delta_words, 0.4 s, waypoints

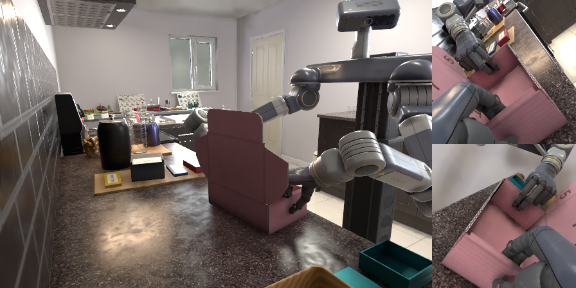R 32 305 802, 9 98 -15, 61 -18 -77, 4, tips 15 38 123, 24 56 124, 5 57 123, -10 44 56, -22 42 51. L 173 302 627, -20 96 19, 57 27 -77, 11, tips 16 -35 123, 24 -61 125, 7 -61 124, -10 -45 57, -22 -42 51. Base. Camera 350, 0 22 98, 100 2 0

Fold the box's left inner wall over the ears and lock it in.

R left 4 down 2 near 2 close 3t504533483i496485493m499488493r500499501l501500501 L left 4 down 2 near 2 tipaway 0 close 11t500486496i499508497m499507497r500502499l500500500 B500500500
